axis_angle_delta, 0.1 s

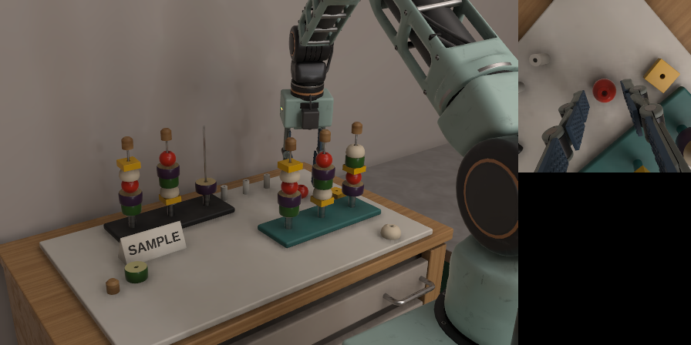R 644 -196 62, 10 -5 -99, -44 -90 0, 43. Base. Camera -242 476 517, 78 -50 -37, -54 -84 0

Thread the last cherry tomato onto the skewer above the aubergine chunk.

position: 0.1 0.0 -0.6
base: 0.0 0.0 0.0
